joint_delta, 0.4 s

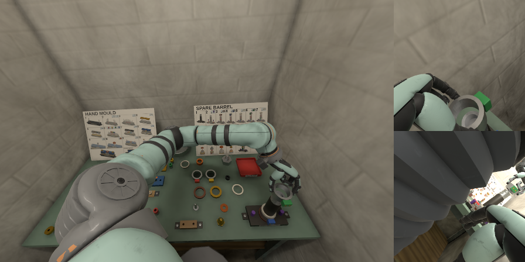R joints -48 20 -5 132 89 -59 -66, 155 -175 13, 24 27 -93, 51 78 36, 81, tips 13 -10 103, 18 89 104, 3 90 105. L joints 56 45 -47 109 104 -76 35, 420 37 206, -29 -19 -94, -56 83 1, 31, tips 13 -10 105, 13 -70 105, 5 -38 53. Torso joints 297. Base. Head 45 36. Camera 91 62 638, 53 57 -63, 70 -71 -5

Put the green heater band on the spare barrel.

R500500500500500500499500t500500500 L464479497452524518440485t501487499i501513499m500500500 B500500500 E500500
